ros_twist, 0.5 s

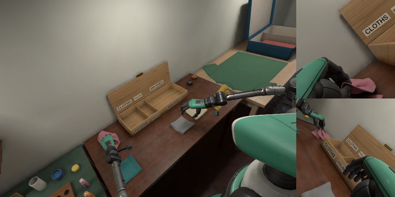R 519 -200 949, 32 22 -92, 75 54 38, 59, tips 15 9 124, 21 84 125, 4 84 125, -13 84 122, -27 86 109. L 785 259 860, 60 -13 -79, -77 15 -61, 0, tips 16 -47 121, 21 -58 125, 4 -55 124, -12 -53 122, -28 -55 109. Base. Camera 97 329 1692, 65 -40 -65, -62 -77 -15

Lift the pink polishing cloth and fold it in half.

right_twist: {linear: {x: 0.003, y: 0.002, z: 0.025}, angular: {x: 0.00, y: 0.00, z: 0.00}}
right_gripper: {position: 0.057}
right_thumb: {thumb_x: 0.000, thumb_y: 0.003, thumb_z: 0.000}
right_index: {index_x: 0.000, index_y: 0.000, index_z: 0.000}
right_middle: {middle_x: 0.000, middle_y: 0.000, middle_z: 0.000}
right_ring: {ring_x: 0.000, ring_y: 0.000, ring_z: 0.000}
right_little: {little_x: 0.000, little_y: -0.002, little_z: 0.000}
left_twist: {linear: {x: -0.003, y: -0.002, z: 0.168}, angular: {x: 0.01, y: 0.05, z: 0.00}}
left_gripper: {position: 0.000}
left_thumb: {thumb_x: 0.000, thumb_y: 0.000, thumb_z: 0.000}
left_index: {index_x: 0.000, index_y: 0.000, index_z: 0.000}
left_middle: {middle_x: 0.000, middle_y: 0.000, middle_z: 0.000}
left_ring: {ring_x: 0.000, ring_y: 0.000, ring_z: 0.000}
left_little: {little_x: 0.000, little_y: 0.000, little_z: 0.000}
cmd_vel: {linear: {x: 0.000, y: 0.000}, angular: {z: 0.000}}
